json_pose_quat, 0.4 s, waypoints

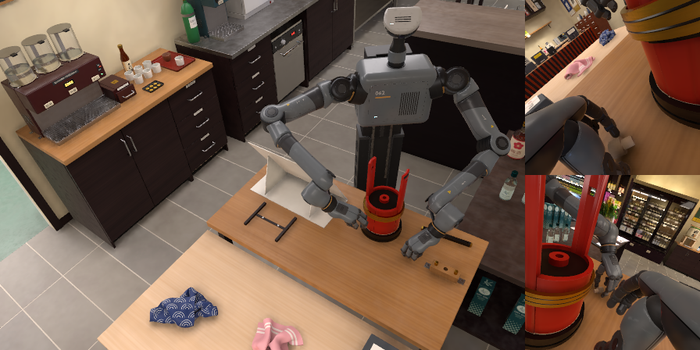R 493 -198 152, -20 27 -94, 50 86 14, 48, tips 17 14 123, 26 79 124, 6 79 124, -13 41 67. L 554 18 17, -8 -5 -100, -45 90 -1, 23, tips 19 -18 124, 26 -71 125, 6 -44 75, -13 -40 67. Base. Camera 1499 -365 1361, -73 -11 -68, -4 99 -12
{"right": {"position": [0.493, -0.198, 0.152], "rotation": [0.133, -0.246, -0.954, -0.107], "gripper": 0.048, "thumb": [0.017, 0.014, 0.123], "index": [0.026, 0.079, 0.124], "middle": [0.006, 0.079, 0.124], "ring": [-0.013, 0.041, 0.067]}, "left": {"position": [0.554, 0.018, 0.017], "rotation": [0.045, 0.229, -0.972, 0.016], "gripper": 0.023, "thumb": [0.019, -0.018, 0.124], "index": [0.026, -0.071, 0.125], "middle": [0.006, -0.044, 0.075], "ring": [-0.013, -0.040, 0.067]}, "base": [0.000, 0.000, 0.000]}

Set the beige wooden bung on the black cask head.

{"right": {"position": [0.494, -0.198, 0.151], "rotation": [0.134, -0.246, -0.954, -0.108]}, "left": {"position": [0.557, 0.019, 0.016], "rotation": [0.203, 0.231, -0.952, 0.008], "gripper": 0.019, "thumb": [0.017, -0.022, 0.123], "index": [0.026, -0.070, 0.124]}}
